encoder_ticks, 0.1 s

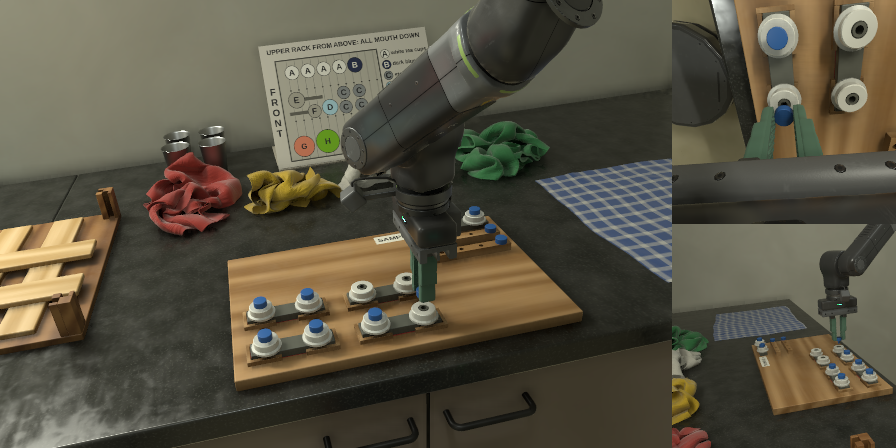R joints -36 43 83 0 54 113, 516 253 939, 0 0 -100, 97 22 0, 17. Torso joints 486. Base. Camera -99 319 1375, 88 6 -48, 3 -100 -8
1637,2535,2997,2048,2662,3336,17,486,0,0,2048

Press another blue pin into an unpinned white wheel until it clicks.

1637,2541,2998,2047,2656,3337,0,486,0,0,2048
